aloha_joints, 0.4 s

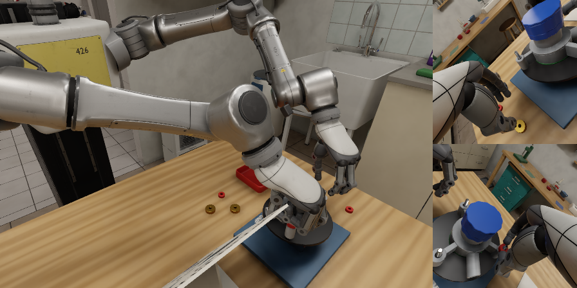R joints 98 26 -97 75 69 -53 70, 800 52 107, 0 0 -100, 98 20 0, 4, tips 17 37 122, 18 68 123, 7 47 76, -11 44 67. L joints 98 56 -113 86 92 -26 29, 798 255 73, 0 0 -100, -91 42 0, 37, tips 14 -24 135, 26 -77 135, 7 -78 135, -11 -44 72. Torso joints 630. Base. Camera 899 -278 477, -55 65 -53, 76 65 0
[1.702, 0.979, -1.979, 1.494, 1.601, -0.447, 0.506, 0.36, 0.014, -0.024, 0.135, 0.026, -0.077, 0.135, 0.007, -0.078, 0.135, -0.011, -0.044, 0.072, 1.702, 0.455, -1.684, 1.307, 1.199, -0.920, 1.230, 0.04, 0.017, 0.037, 0.122, 0.018, 0.068, 0.123, 0.007, 0.047, 0.076, -0.011, 0.044, 0.067, 0.630, 0.000, 0.000, 0.000]

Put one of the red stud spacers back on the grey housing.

[1.702, 0.979, -1.979, 1.494, 1.601, -0.447, 0.506, 0.36, 0.014, -0.024, 0.135, 0.026, -0.078, 0.136, 0.007, -0.078, 0.135, -0.011, -0.044, 0.072, 1.699, 0.455, -1.685, 1.307, 1.197, -0.918, 1.231, 0.03, 0.017, 0.037, 0.121, 0.018, 0.067, 0.123, 0.007, 0.047, 0.075, -0.011, 0.045, 0.067, 0.630, 0.000, 0.000, 0.000]
